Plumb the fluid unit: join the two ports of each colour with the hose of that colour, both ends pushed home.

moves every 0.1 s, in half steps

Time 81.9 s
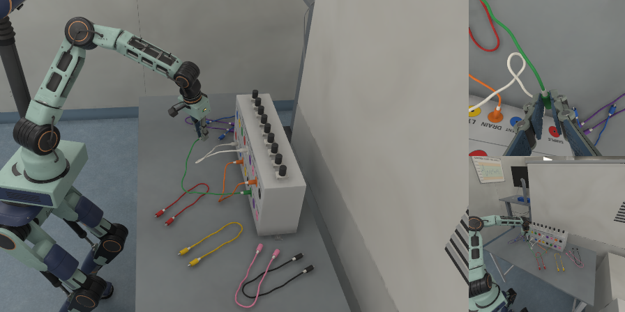C540 R485743571518597517430500572014e390655578

R546470496503566495500e499520527
R550474496506564491500e500520529
R554476497506562489500
R561482499506552489500
R568492504504540489500
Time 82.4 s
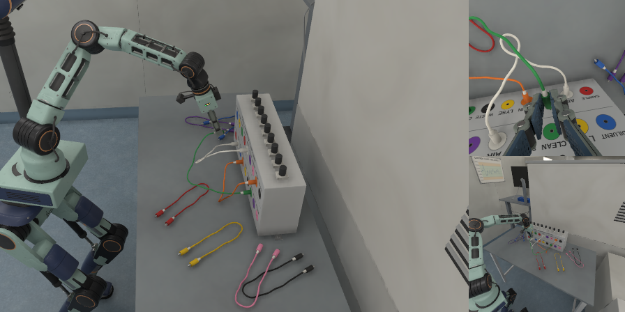C540 R500736570533594508477500597014e392661586

R564500503501524494500
R550504504
R527504504502502498500
hold
hold
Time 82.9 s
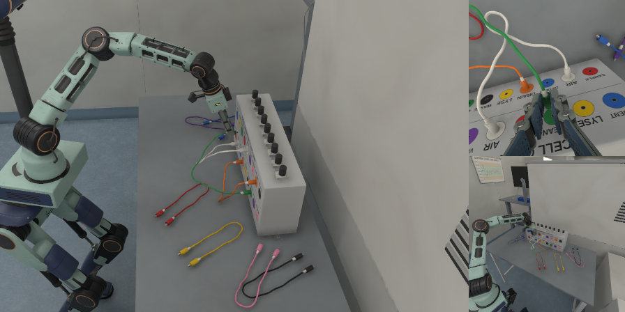C540 R509737571535593506485500599014e399667586

hold
R506498499e507508503
R512494500
R517498503
R519500504
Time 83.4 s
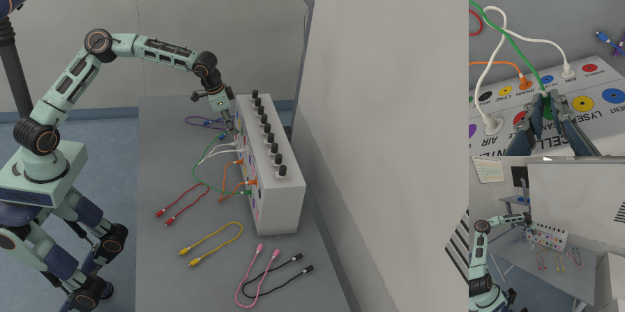C540 R512736571535593505485500599014e401668586

R523500503
R523500503
R525498503501500496500
R533498503500500492500
R540498506501500487500
